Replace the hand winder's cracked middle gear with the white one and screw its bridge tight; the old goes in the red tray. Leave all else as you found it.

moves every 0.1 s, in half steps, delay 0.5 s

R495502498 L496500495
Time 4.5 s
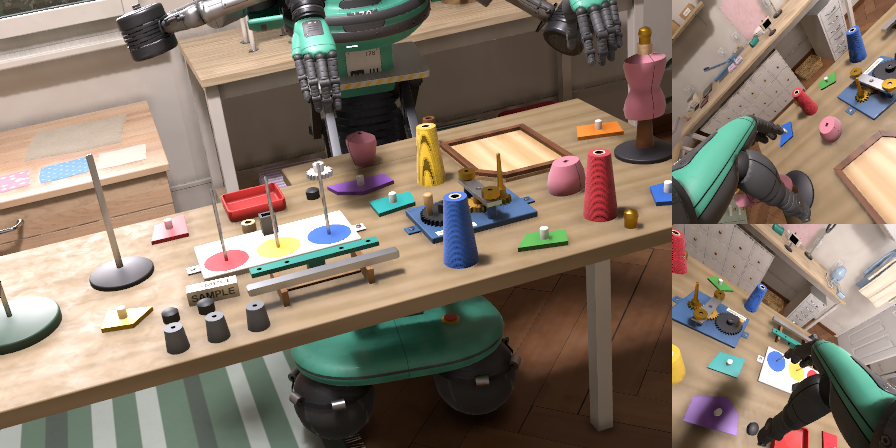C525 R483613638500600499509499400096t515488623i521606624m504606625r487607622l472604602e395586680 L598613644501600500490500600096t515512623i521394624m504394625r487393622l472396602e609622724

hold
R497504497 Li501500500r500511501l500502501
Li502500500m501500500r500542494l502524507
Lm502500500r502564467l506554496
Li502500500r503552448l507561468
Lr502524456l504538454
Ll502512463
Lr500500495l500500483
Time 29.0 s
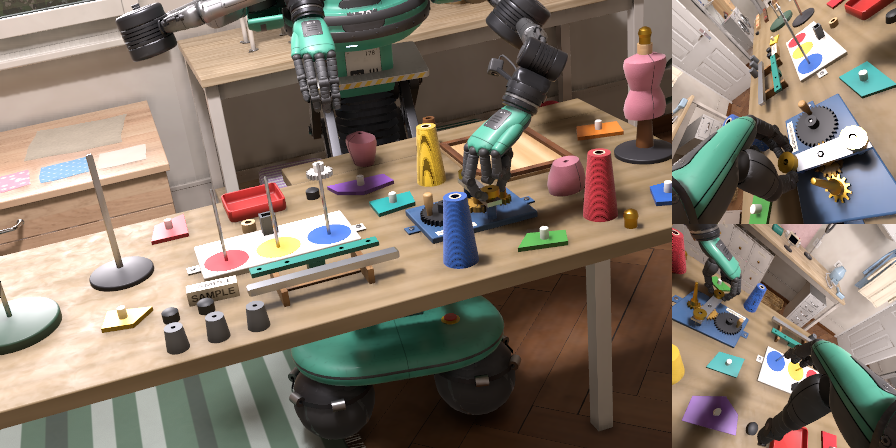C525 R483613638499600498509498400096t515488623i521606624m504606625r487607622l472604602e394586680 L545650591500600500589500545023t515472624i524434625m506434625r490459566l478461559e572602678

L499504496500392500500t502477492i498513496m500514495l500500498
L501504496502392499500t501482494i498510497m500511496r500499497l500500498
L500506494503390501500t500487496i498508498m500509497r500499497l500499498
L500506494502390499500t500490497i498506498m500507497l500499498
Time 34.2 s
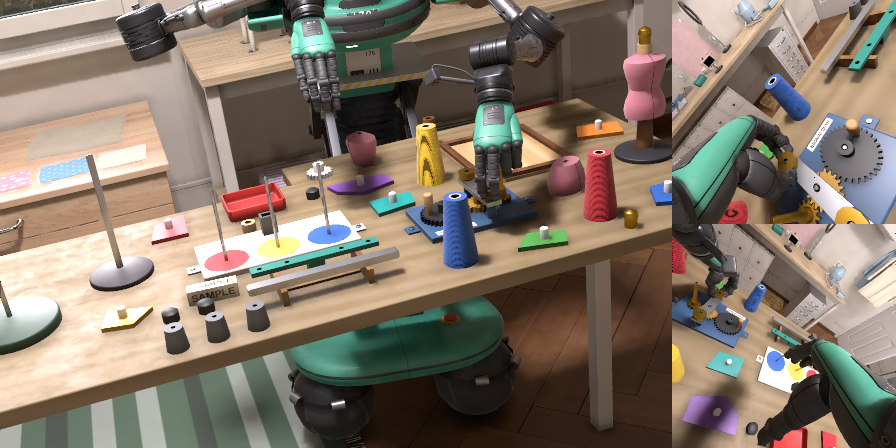C525 R483613638499600498509498400096t515488623i521606624m504606625r487607622l472604602e394586680 L544650591500600500509500600020t516470624i525435625m506434625r490460560l479460554e581615688

L497508486500408500500t500489497i499505499m499507498r500499499
L495508487500430500500t500482495i499507498m499509497r500499499
L496508489500464500500t502481494i499507498
Lt502483495
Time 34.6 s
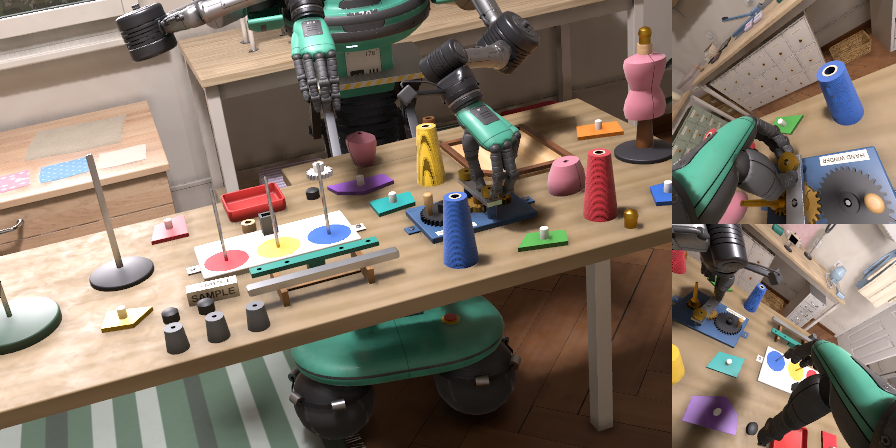C525 R483613638499600498509498400096t515488623i521606624m504606625r487607622l472604602e394586680 L544649591500600500434500575021t515471624i524435625m507434626r490459557l478459552e568615683

Lt502484495i499507498
Lt502485495i499506498
L496508489502502499500t501491498i499503499m500505498
L496508489502508499500t500499500i500501500m500501500
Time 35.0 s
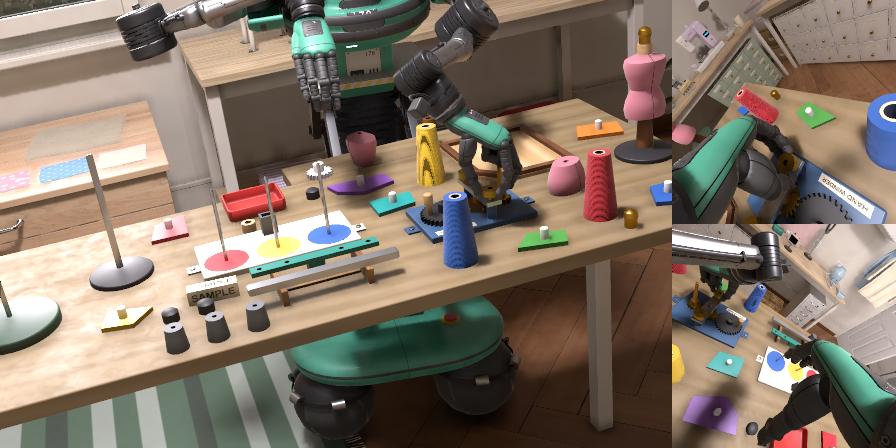C525 R483613638499600498509498400096t515488623i521606624m504606625r487607622l472604602e395586680 L544649591500600499404500526021t514471624i524436625m506435626r490458556l478458551e547603676

L497508491503528501500t499501500i500499500m500499500e584548514
L500506494501564502500t499501500i500499500m500498500e628572530
L499506498500594500500t499501500i500498500m500497500
L500504500499606498500t499502500i500497500m500497500
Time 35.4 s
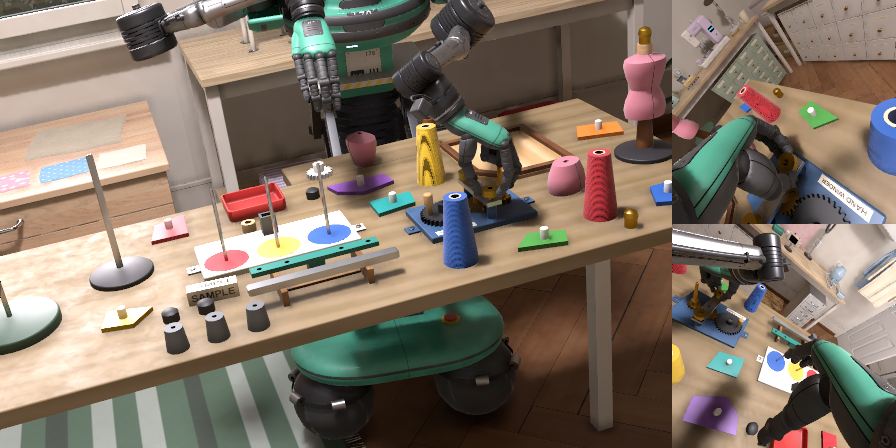C525 R483613638499600498509498400096t515488623i521606624m504606625r487607622l472604602e395586680 L544649591500600499403500525021t515472624i524436625m506435625r490457556l478458551e545601675

L497502499500610500500t500503500i500496500m500497500
L497502497500610500500e616518549
L496502495498610501500t500501500
L499502496499610503500m500499500r500502503l500500502
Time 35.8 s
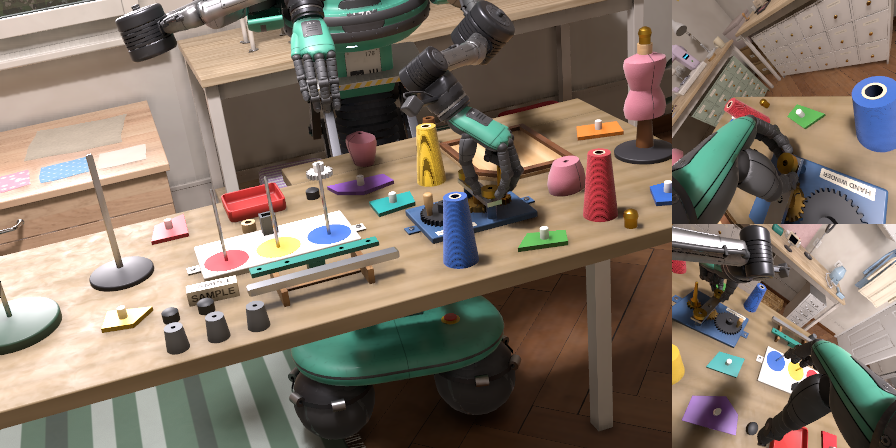C525 R483613638500600498509498400096t515488623i521606624m504606625r487607622l472604602e394586680 L544650591500600500416500555026t515474624i524434625m506433626r490457556l478458551e555607677

L501500496499608503500t501500500r500502506l501502505
L500500494499606503500l500502503
L499500492499604503500r500500504l500501502
L498500490499598503500r500500503l500500502
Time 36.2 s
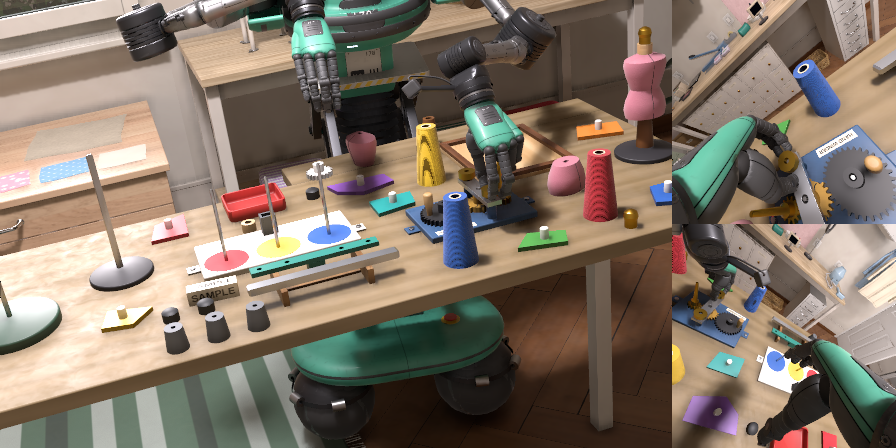C525 R483613638500600498509498400096t515488623i521606624m504606625r487607622l472604602e394586680 L545650591501600501481499598032t514477624i524430625m506430626r490457556l478458551e576615685

L498502488499590503500
L496502489498560501500r500500502
L497502491498526501500r500500502l500500502
hold
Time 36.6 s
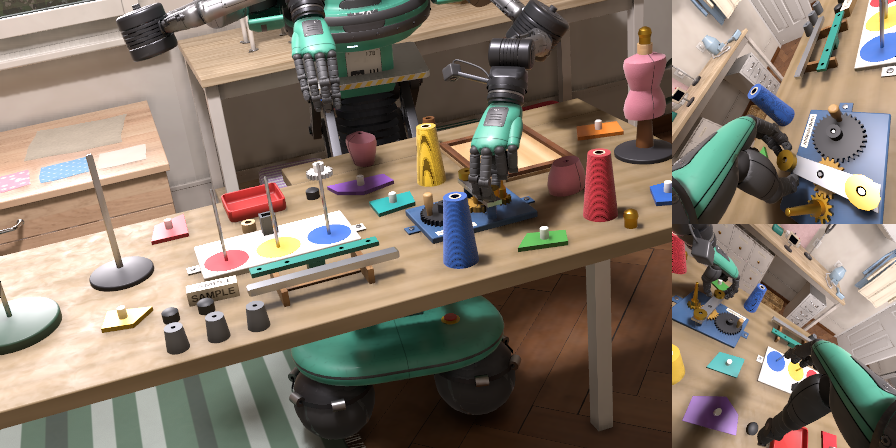C525 R483613638499600498509498400096t515488623i521606624m504606625r487607622l472604602e394586680 L545650591501600501556498583032t515477624i524430625m506429626r490460561l478460555e583612686

Li500499500
Lr500500501l501501502
hold
Lt500496500i500504500m500505500
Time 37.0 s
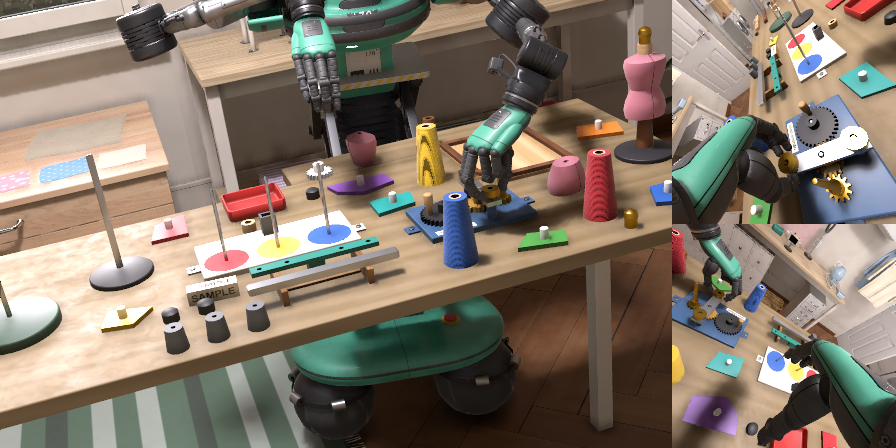C525 R483613638499600498509498400096t515488623i521606624m504606625r487607622l472604602e395586680 L545649591500600500591500542032t515477624i524430625m506429626r490460564l478460557e572602678

L497506492500498500500t500495500m500506500
Li500504500
L499504492500496500500i499501500m500502499
L499504492500494500500t501487497i499505499m500507497r500500498l500500498
L497504492500492500500t502476492i498511497m500512495r500500497
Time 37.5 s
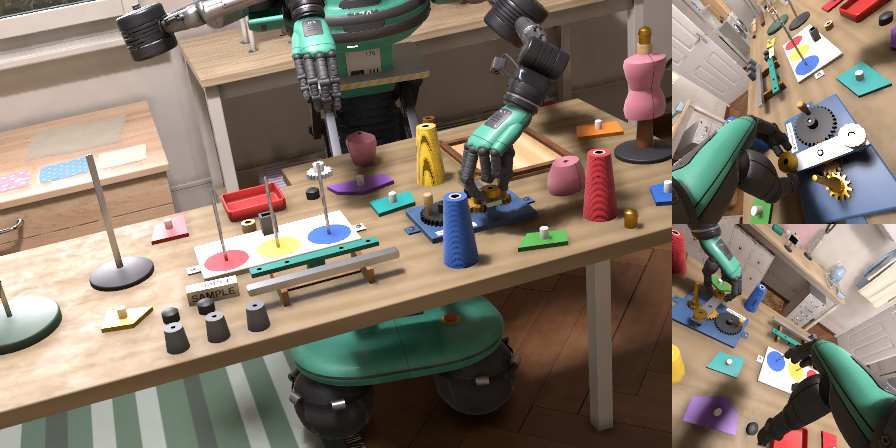C525 R483613638499600498509498400096t515488623i521606624m504606625r487607622l472604602e394586680 L545649591500600500591500541033t515477624i524429625m506429626r490460566l479460559e571602678

L500504494502478499500t503471489i498514496m500515494l501500497
L501504496502442499500t502478492i499510497m500512495r500500497
L499504496501410502500t502480493r500500497l501500498
L497504497501398502500m499512496l500500498e561554556
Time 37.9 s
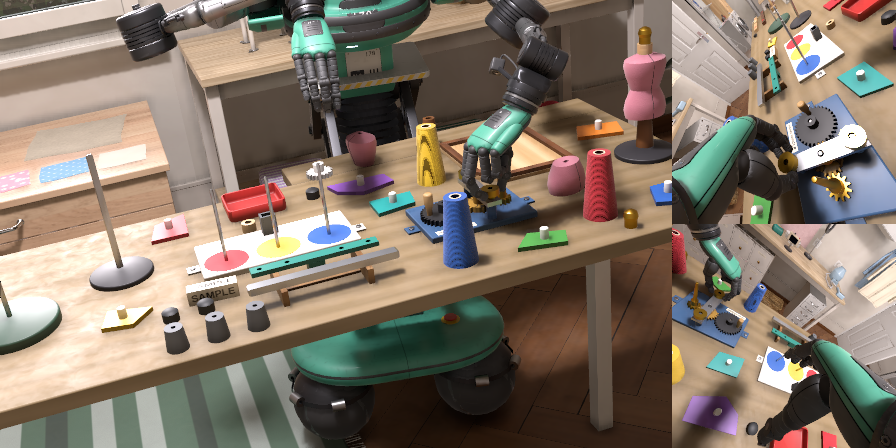C525 R483613638499600498509498400096t515488623i521606624m504606625r487607622l472604602e394586680 L545650591500600500590500544025t515473624i524433625m506433626r490460566l479461560e572603678

L497504497501396502500t501479493i498510497m499513495r500500497l500500498
L497504497500394500500t502478493i498511497m499514495l500500498
L498504494502392499500t502479493r500500497l500499498
L498504494503392501500t501480493i498510497m499513495l500499498
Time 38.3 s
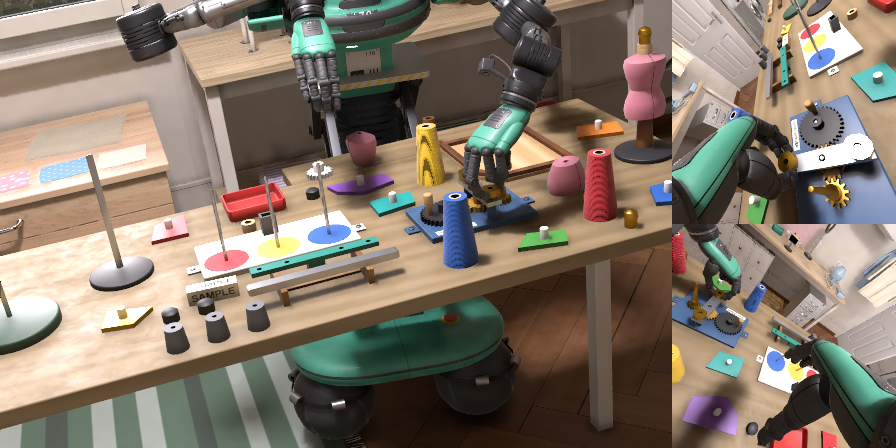C525 R483613638500600498509498400096t515488623i521606624m504606625r487607622l472604602e394586680 L545650591501600501579499562021t516470624i524435625m507434625r490460563l479461557e577607682

L498506494500392500500t501481494m499512496r499499498l500499498
L497506492502392499500t501483495i499508498m499511496e447490477
L499506492502392499500t501484495m500510496l500499499e438472471
L498506490502398499500t500487496i499506498m500508497r500499499l500499499e430462472
